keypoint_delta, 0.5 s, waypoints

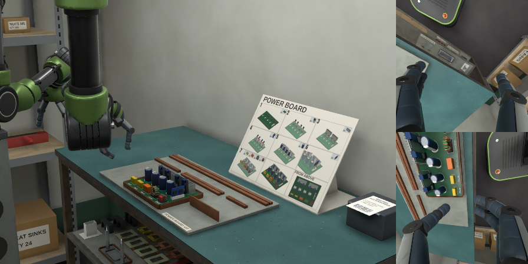R -246 504 1544, 17 97 14, -80 22 -56, 44, tips 0 -31 145, 12 30 146, -12 30 147. L -489 480 1733, 0 100 0, -89 0 46, 126, tips 0 75 145, 12 -74 147, -12 -74 147. Base. Camera 654, 0 28 96, 100 0 0

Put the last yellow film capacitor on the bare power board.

done
